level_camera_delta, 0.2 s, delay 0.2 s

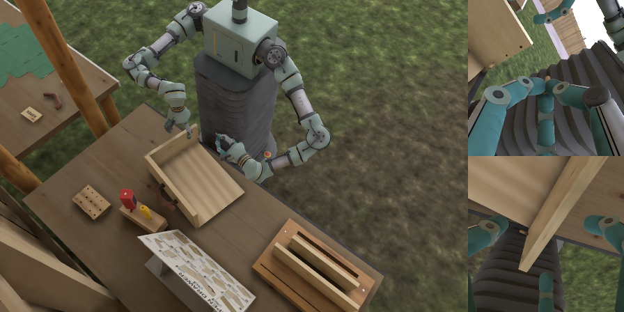R -208 1207 869, 0 100 0, -64 0 77, 89, tips 0 -53 147, 45 26 147, -45 27 147. L -36 1213 829, -64 8 77, -5 -100 6, 1, tips 0 7 145, 8 -4 146, -8 -5 146. Base. Camera 2141, 2 86 52, 100 -2 0

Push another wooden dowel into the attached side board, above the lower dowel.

R500500500500500500501t500500500i500500500m500500500 L424542540500499500499t500494497i490504495m511504494 B500500500
